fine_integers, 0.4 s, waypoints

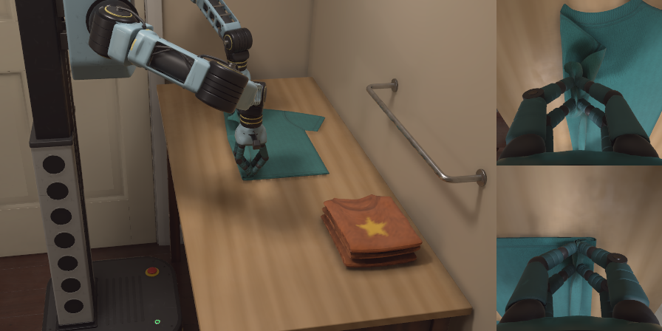R 413 -140 809, 0 0 -100, -100 0 0, 0, tips 19 -10 130, 19 6 131, -19 3 130, -19 -13 130. L 426 152 846, 0 0 -100, 100 -7 0, 0, tips 19 2 130, 19 -13 130, -19 -11 130, -19 4 130. Base. Camera 88 -1632 1732, 18 84 -52, 98 -19 3
41252,-14024,80932,-22177,22238,-31,0,1867,-1005,13040,1857,579,13093,-1857,263,13045,-1857,-1334,13010,42585,15199,84644,-23009,-21366,-30,0,1878,210,13038,1857,-1341,13009,-1857,-1095,12960,-1857,397,12978,0,0,0

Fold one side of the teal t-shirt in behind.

40891,-13963,81154,-22175,22239,-30,0,1859,1497,11580,1857,-2932,10443,-1857,-2979,10487,-1857,2039,10853,41288,15290,85208,-22208,-22240,3,0,1856,-2093,11486,1857,2159,10858,-1857,2106,10882,-1857,-2744,10594,-4,-6,1
